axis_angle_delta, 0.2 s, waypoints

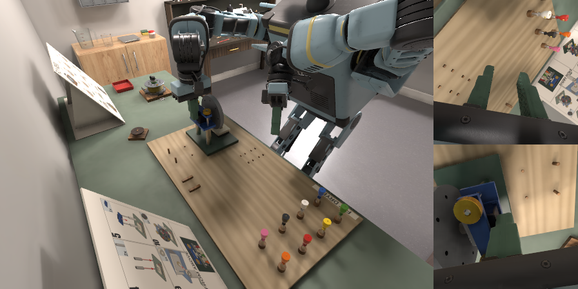R 587 -38 135, 1 0 -100, 100 1 1, 0. L 447 185 146, 43 46 -78, 65 43 62, 32. Base. Camera 856 522 522, -41 -65 -64, -83 55 -3

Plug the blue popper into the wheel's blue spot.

right position: -0.1 0.0 0.0; rotation: -0.38 0.91 0.13 0.1
left position: 0.2 6.3 -0.3; rotation: 0.52 0.79 -0.33 16.9
base: 0.0 0.0 0.0
